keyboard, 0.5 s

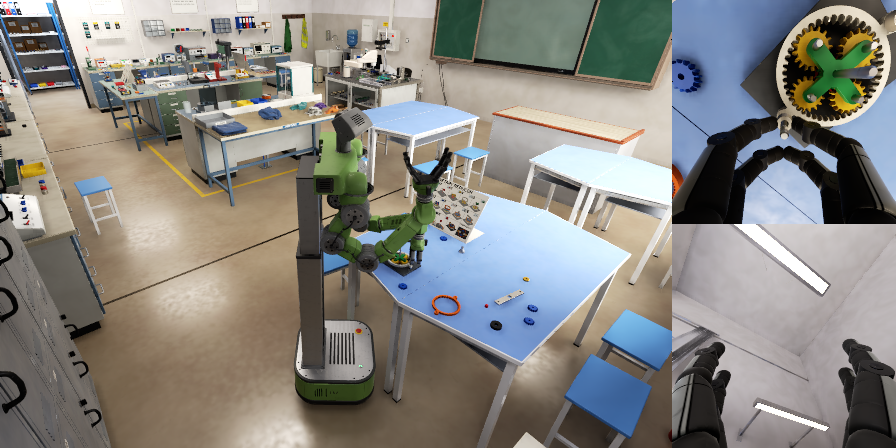R 323 470 1254, -9 -99 -8, -99 9 -7, 126, tips 18 -74 147, 18 74 147, -18 74 147, -18 -74 147. L 415 1170 1577, -1 100 0, 8 0 100, 12, tips 19 14 146, 18 -14 146, -18 -6 143, -18 6 143. Base. Camera 1233, 0 51 86, 100 0 0

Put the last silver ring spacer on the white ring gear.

L> f13 x12
